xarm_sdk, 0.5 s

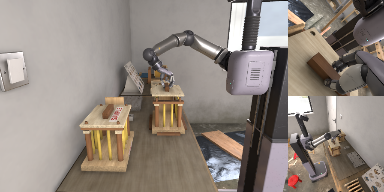R 440 -64 239, 0 0 -100, -100 2 0, 17, tips 12 23 104, 20 52 105, 5 53 105, -8 36 47. Base. Camera 517 960 483, 5 -96 -28, -100 -5 -2
arm.set_servo_cartesian([439.9, -63.7, 238.8, 179.8, 0.2, -91.0])
arm.set_gripper_position(175)
arm.move_thumb(12.1, 23.2, 104.3)
arm.move_index(19.6, 52.3, 105.4)
arm.move_middle(4.5, 52.5, 105.5)
arm.move_ring(-8.3, 35.6, 47.2)
base.move(0.0, 0.0, 0.0)

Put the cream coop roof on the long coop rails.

arm.set_servo_cartesian([437.8, -64.3, 226.4, 179.3, -0.8, -91.5])
arm.set_gripper_position(19)
arm.move_thumb(13.9, 43.2, 97.4)
arm.move_index(17.9, 42.2, 102.3)
arm.move_middle(4.3, 42.4, 101.2)
arm.move_ring(-8.2, 35.7, 47.1)
base.move(0.1, 0.2, 0.0)
